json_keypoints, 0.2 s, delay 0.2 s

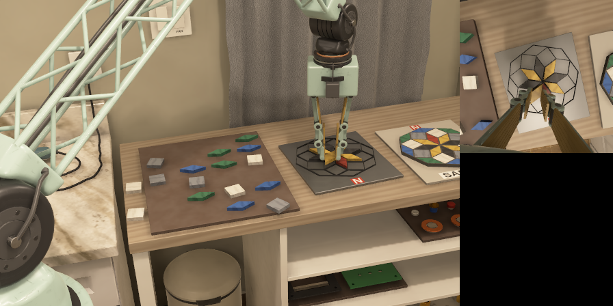R 899 272 50, 0 0 -100, 75 -66 0, 25. Camera -43 -733 792, 47 74 -48, 83 -56 -6
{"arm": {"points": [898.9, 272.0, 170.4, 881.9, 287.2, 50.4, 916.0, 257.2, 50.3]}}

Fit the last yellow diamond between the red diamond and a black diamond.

{"arm": {"points": [899.0, 272.2, 162.7, 883.6, 286.0, 42.8, 914.5, 258.9, 42.7]}}
